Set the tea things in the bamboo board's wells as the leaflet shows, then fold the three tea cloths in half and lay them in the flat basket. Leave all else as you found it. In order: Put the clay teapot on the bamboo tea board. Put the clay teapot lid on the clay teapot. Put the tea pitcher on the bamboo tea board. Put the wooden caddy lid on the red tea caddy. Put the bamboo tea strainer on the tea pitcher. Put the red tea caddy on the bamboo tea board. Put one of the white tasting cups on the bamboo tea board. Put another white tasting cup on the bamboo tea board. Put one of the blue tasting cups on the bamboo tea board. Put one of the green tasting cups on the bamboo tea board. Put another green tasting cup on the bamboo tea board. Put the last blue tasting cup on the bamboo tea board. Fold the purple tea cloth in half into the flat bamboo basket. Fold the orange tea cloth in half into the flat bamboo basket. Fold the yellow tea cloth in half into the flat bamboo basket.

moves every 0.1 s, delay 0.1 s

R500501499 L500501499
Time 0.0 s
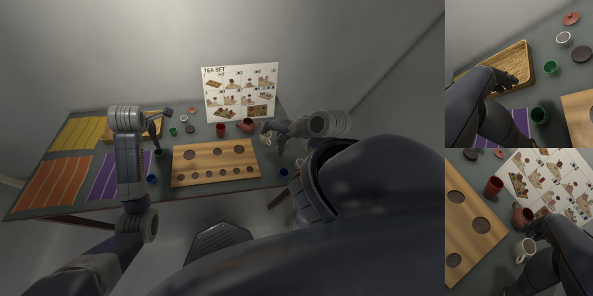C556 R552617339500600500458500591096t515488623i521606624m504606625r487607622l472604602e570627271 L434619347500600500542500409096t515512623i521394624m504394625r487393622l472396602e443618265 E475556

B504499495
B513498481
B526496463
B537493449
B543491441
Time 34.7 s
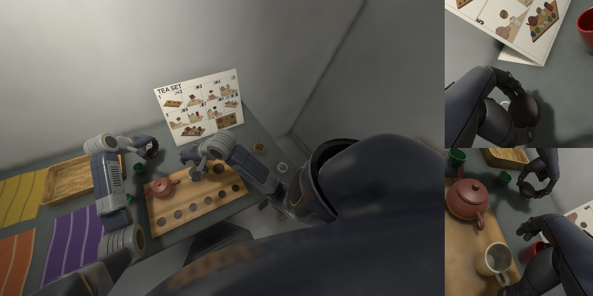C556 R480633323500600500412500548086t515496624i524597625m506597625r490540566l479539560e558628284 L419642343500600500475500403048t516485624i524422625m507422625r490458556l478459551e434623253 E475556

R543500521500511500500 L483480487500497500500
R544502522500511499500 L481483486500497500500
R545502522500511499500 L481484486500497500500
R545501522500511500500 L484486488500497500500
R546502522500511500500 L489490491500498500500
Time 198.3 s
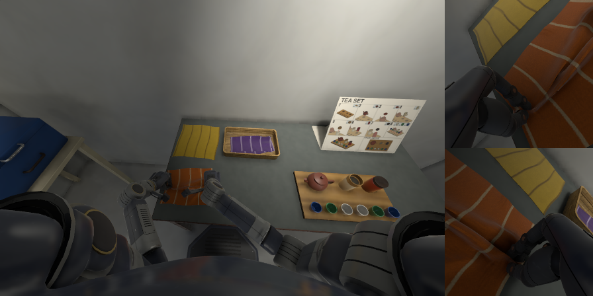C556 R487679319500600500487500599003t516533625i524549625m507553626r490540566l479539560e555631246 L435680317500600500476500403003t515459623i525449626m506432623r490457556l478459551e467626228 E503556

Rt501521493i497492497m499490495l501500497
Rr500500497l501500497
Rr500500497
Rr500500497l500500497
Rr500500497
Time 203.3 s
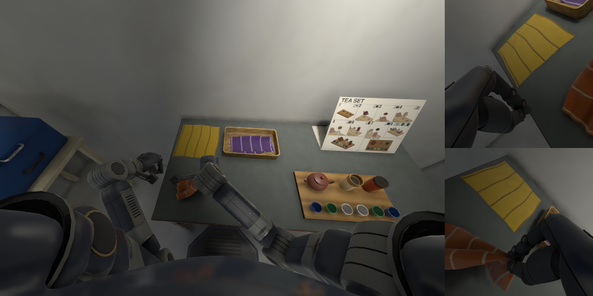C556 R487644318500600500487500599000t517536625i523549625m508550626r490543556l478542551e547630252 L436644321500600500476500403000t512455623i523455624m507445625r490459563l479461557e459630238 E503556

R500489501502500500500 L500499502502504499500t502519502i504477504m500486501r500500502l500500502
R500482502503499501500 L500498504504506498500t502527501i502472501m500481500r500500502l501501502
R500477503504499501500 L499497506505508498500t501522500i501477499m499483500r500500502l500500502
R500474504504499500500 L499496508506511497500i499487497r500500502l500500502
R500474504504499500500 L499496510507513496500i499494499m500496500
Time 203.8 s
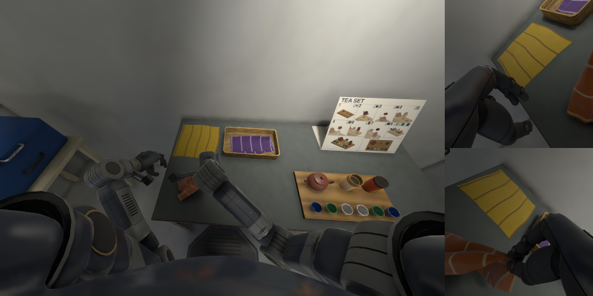C556 R487635320499600505486495599000t517536625i523549625m508550626r490543556l478542551e544629255 L436643324503600506465507407040t514481624i526426626m506426626r490460565l479461559e457631242 E503556

R500474504504499501500 L499495510508513496500i498498500
R501475504504499501500 L499495510508513496500t501500500i498500499
R503475505504499501500 L500496510507512493500
R503476506504499501500 L502497510505509490500
R504478506504499500500 L504499507501502488500
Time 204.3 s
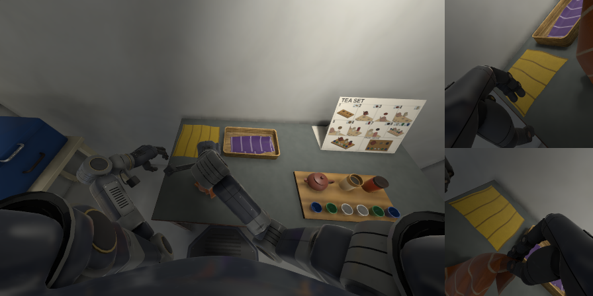C556 R488621323497599512484488598000t517536625i523549625m508550626r490543556l478542551e539627260 L436640330517597518446524419045t515483624i524424625m507423626r490460566l478461560e452631250 E503556

R504479506503499500500 L507501503498497486500
R505480506503499501500 L508502501497494485500
R506481506503499501500 L508502500496493486500
R506481507504498501500 L508503500495493486500
R506481507504498501500 L507503500495493486500
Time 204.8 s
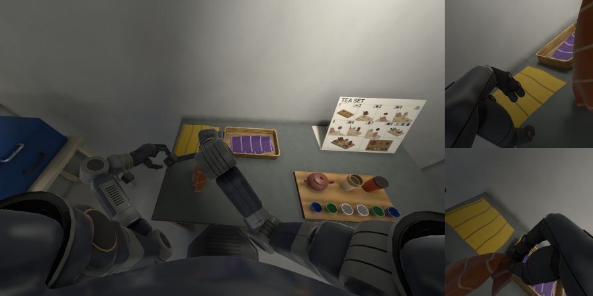C556 R490609327496598518482481597000t517536625i523549625m508550626r490543556l478542551e535625264 L441640332540590516460533415045t515483624i523423625m507423626r490460566l478461560e453631249 E503556

R506482507503499500500 L507503500496493486500
R507482507503499500500 L508503500496493486500
R507482508503499501500 L508503500495493486500
R507481508503499501500 L508503500496493486500
R507481507503499501500 L508503500496493486500
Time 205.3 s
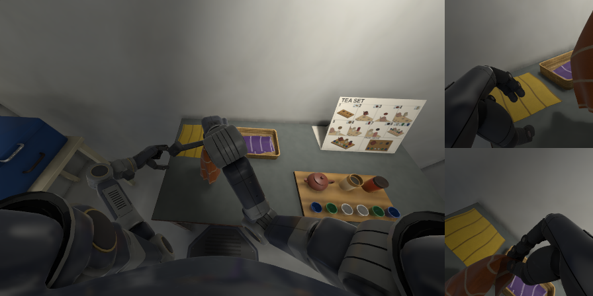C556 R493598332494597524480475595000t517536625i523549625m508550626r490543556l478542551e531622270 L445640332561578515481533408045t515483624i523423625m507423626r490460566l478461560e455631245 E503556

R507482507503498501500 L508504499496494486500
R507482507504498500500 L508504500496494486500
R508482508504499500500 L508504500496493486500
R507482508503499501500 L508503500496493486500
R507482507503499501500 L508503499496494486500
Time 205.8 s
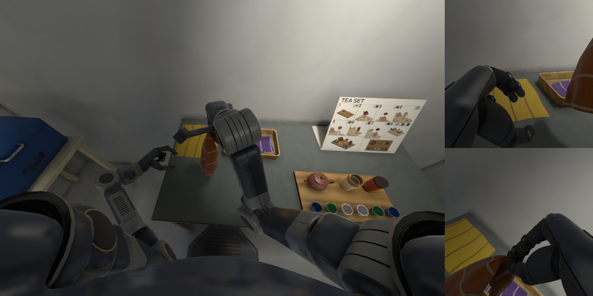C556 R497588337493595530477469592000t517536625i523549625m508550626r490543556l478542551e529617277 L450641333578560519501528404045t515483624i523423625m507423626r490460566l478461560e459630241 E503556

R506485506503499501500 L509504499496494486500
R504490504 L509504499497493486500
R503495501501500500500 L508504499497493486500
L508504499496494485500
L509504499496494485500
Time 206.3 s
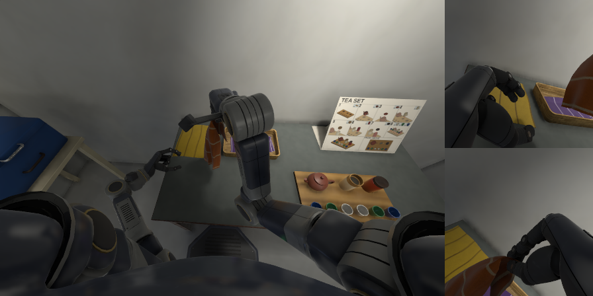C556 R499582339491594533476466591000t517536625i523549625m508550626r490543556l478542551e527615280 L455642333589539525519518404045t515483624i523423625m507423626r490460566l478461560e463629235 E503556

L509504499497494486500
L509504499497494486500
L508504499497494487500
L508504499497495488500e510497494
L506503499498496490500
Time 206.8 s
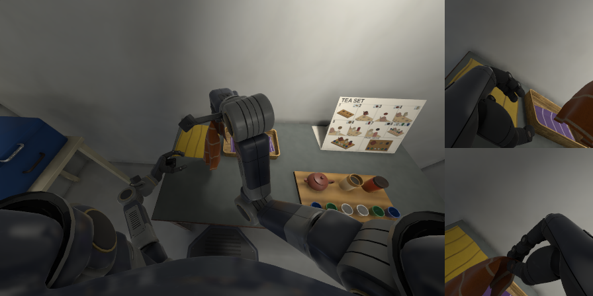C556 R499582339491594533477466591000t517536625i523549625m508550626r490543556l478542551e527615280 L460643333593517533533505406045t515483624i523423625m507423626r490460566l478461560e467627231 E503556

L504502500499497493500
L503501500499498496500
hold
hold
hold
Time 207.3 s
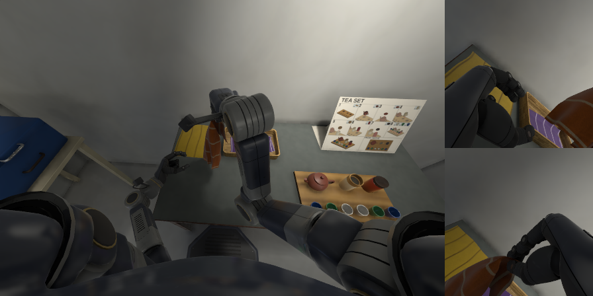C556 R499582339491594533477466591000t517536625i523549625m508550626r490543556l478542551e527615280 L461643333593508537537500407045t515483624i523423625m507423626r490460566l478461560e469626229 E503556

hold
hold
hold
hold
hold
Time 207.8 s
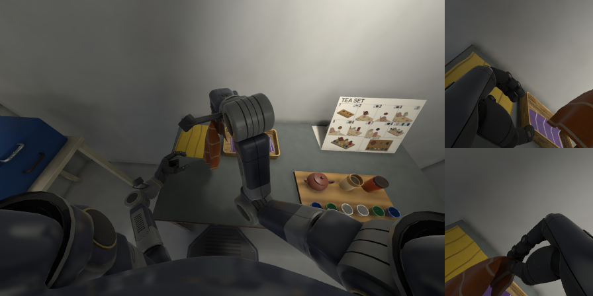C556 R499582339491594533477466591000t517536625i523549625m508550626r490543556l478542551e527615280 L461643333593509537537500407045t515483624i523423625m507423626r490460566l478461560e468626229 E503556

hold
hold
hold
hold
hold
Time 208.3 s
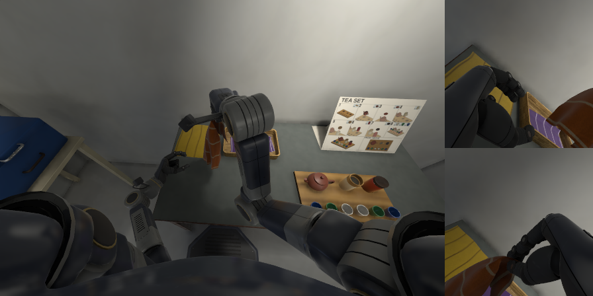C556 R499582339491594533477466591000t517536625i523549625m508550626r490543556l478542551e527615280 L461643333593509537537500407045t515483624i523423625m507423626r490460566l478461560e468626229 E503556

hold
hold
hold
hold
hold
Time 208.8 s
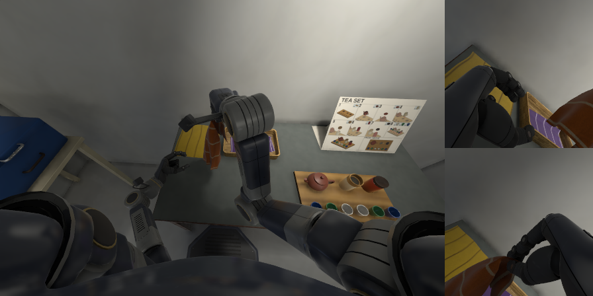C556 R499582339491594533477466591000t517536625i523549625m508550626r490543556l478542551e527615280 L461643333593509537537500407045t515483624i523423625m507423626r490460566l478461560e468626229 E503556

hold
hold
R499502504500502500500 Lt500499500m500501499
R498504509500504500500 Lt500494500i500502500m500504499r500500499l501500499
R497506513500506500500 Lt500498500m500502500r500501500l501500500
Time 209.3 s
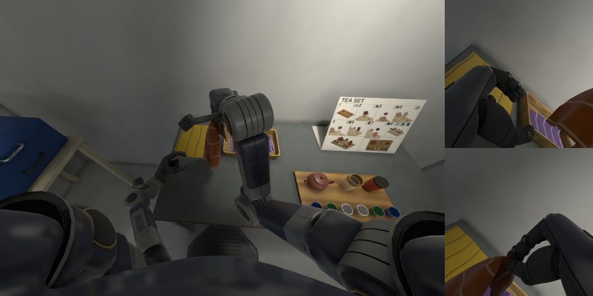C556 R499582341492594533479466592000t517536625i523549625m508550626r490543556l478542551e527615281 L461643333593509537537500407044t515483624i523424625m507424625r490460566l478461560e468626230 E503556

R496507516501507500500 Lt500494500i500503500m500503500r500500499l500500499
R496507517501508500500 Lt500501500i500501500m500499500r500500501l500500501
R496507515500508500500 Ll500500501
R498504509500505500500 Lm500499500l500500501e503499502
Le507499505
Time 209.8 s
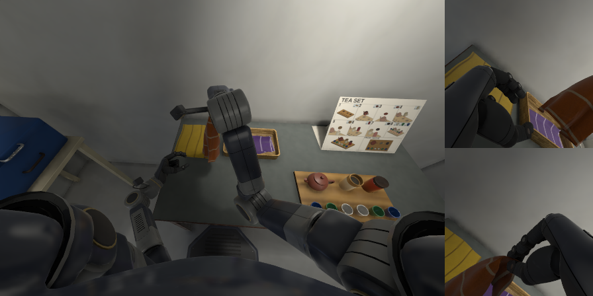C556 R497585349497594533491466594000t516536625i523549625m508550626r490543556l478542551e526614281 L461643333593509537537500407039t515480624i523426625m507425625r490460566l479461560e469626230 E503556

Ll500500499e509499507
Le509500507
R500501499 Le509500507
R499502504500502500500 L501500499500499500500
R497505511500505500500 L502498500500497500500
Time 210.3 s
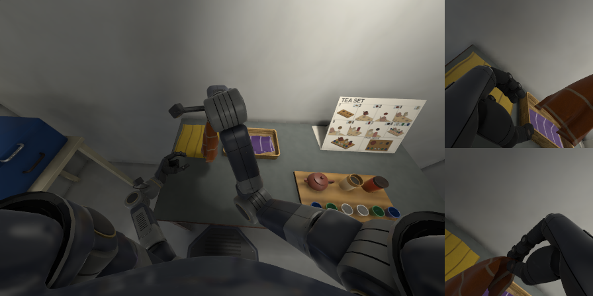C556 R497586350497594534492466594000t516536625i523549625m508550626r490543556l478542551e526614281 L461643333592509537537500407040t515481624i523426625m507426625r490460566l479461559e473626233 E503556

R496507515500508500500e495497500 L503495501501495499500
R496507516501509500500e494496500 L504493501501493499500
R495506516501508500500 L505492501501491499500
R494507515500508500500 L506491502501490499500
R493507513500508501500 L506491502501490499500e523488495
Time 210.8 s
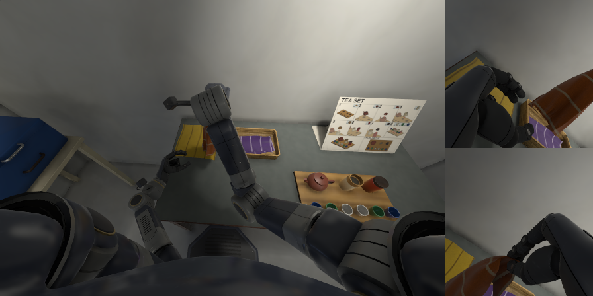C556 R495589359502594534505466594000t516536625i523549625m508550626r490543556l478542551e524612282 L463640335587507548548501413040t515481624i523426625m507426625r490460566l479461559e481622229 E503556

R492506511501508501500 L506491502501490499500e525487498
R492506510501507500500 L506491502501490499500e525486499
R491505508500507500500 L506491502501491499500e524486499
R490505507500507500500 L506491502501491499500
R490506506500507500500 L506491502501490499500
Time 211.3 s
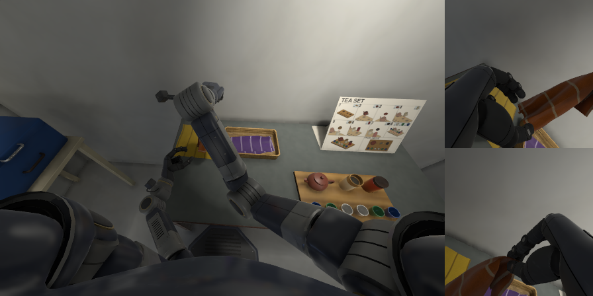C556 R490592365506594533519466592000t516536625i523549625m508550626r490543556l478542551e520608284 L466634337577505564564501423040t515481624i523426625m507426625r490460566l479461559e493615228 E503556

R489505505500506500500 L506491502501490499500
R489505505500506500500 L506491502501490499500
R488505505501507500500 L507492503501490499500
R488505504501507500500 L506491503501490499500
R488505504500506500500 L506492502501491499500e514484498
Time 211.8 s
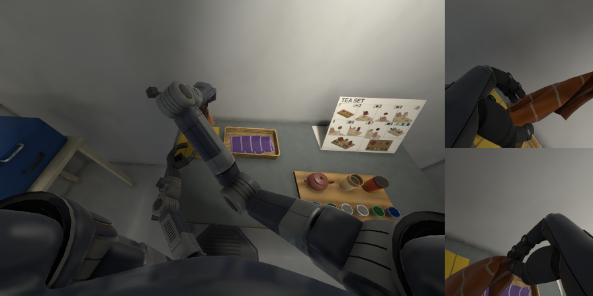C556 R484595368511594532530466589000t516536625i523549625m508550626r490543556l478542551e515603285 L469629339564502577577501436040t515481624i523426625m507426625r490460566l479461559e504605227 E503556

R488505504500506500500 L506492502501491499500
R489504504500506500500 L506493502501492499500
R492503503500505500500 L504495501501494499500
R495503501500503500500 L503497500
R498502500
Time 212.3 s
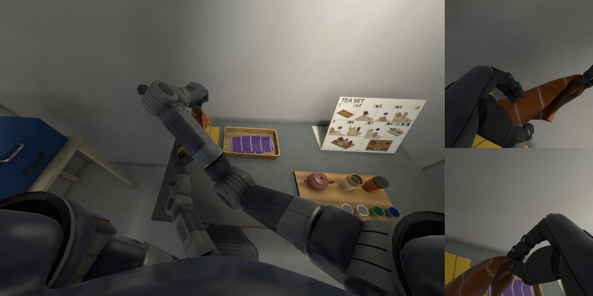C556 R478597371514594531539466585000t516536625i523549625m508550626r490543556l478542551e511598287 L471625341552500585585500448040t515481624i523426625m507426625r490460566l479461559e510598228 E503556

hold
hold
hold
hold
L500501499500499500500
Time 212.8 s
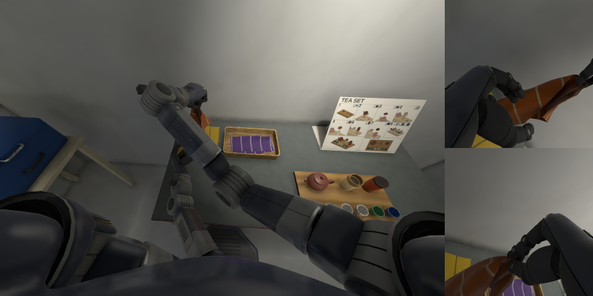C556 R478597371514594531540466585000t516536625i523549625m508550626r490543556l478542551e511598287 L471625341552500585585500448040t515481624i523426625m507426625r490460566l479461559e510598228 E503556

R500500499500501500500
hold
hold
hold
hold
